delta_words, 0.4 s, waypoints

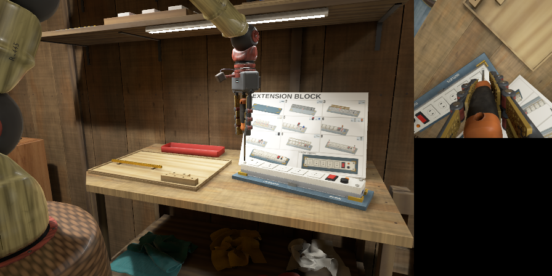R 118 165 881, 1 100 0, -33 0 94, 27. Base. Camera 1130, 0 21 98, 100 2 0

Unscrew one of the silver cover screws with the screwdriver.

R right 1 near 1 tipaway 1 cw 54 close 27 B500500500
